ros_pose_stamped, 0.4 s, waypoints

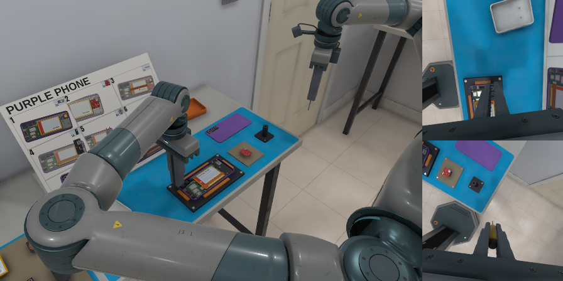R 461 -288 999, 0 0 -100, 36 -93 0, 14. L 558 193 898, 0 1 -100, 100 5 0, 8. Base. Camera 83 537 1545, 53 -53 -66, -70 -71 0
right_pose: {position: {x: 0.4606, y: -0.2878, z: 0.9993}, orientation: {x: 0.983, y: 0.185, z: 0.001, w: 0.001}}
right_gripper: {position: 0.0141}
left_pose: {position: {x: 0.5584, y: 0.1926, z: 0.8980}, orientation: {x: -0.688, y: -0.726, z: -0.003, w: 0.003}}
left_gripper: {position: 0.0083}
base: {forward: 0.0000, left: 0.0000, turn_left: 0.000}

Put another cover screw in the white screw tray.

right_pose: {position: {x: 0.4604, y: -0.2884, z: 0.9990}, orientation: {x: 0.983, y: 0.185, z: 0.001, w: 0.001}}
right_gripper: {position: 0.0000}
left_pose: {position: {x: 0.5039, y: 0.0711, z: 0.8921}, orientation: {x: -0.711, y: -0.704, z: -0.002, w: 0.001}}
left_gripper: {position: 0.0092}
base: {forward: 0.0000, left: -0.0001, turn_left: 0.000}
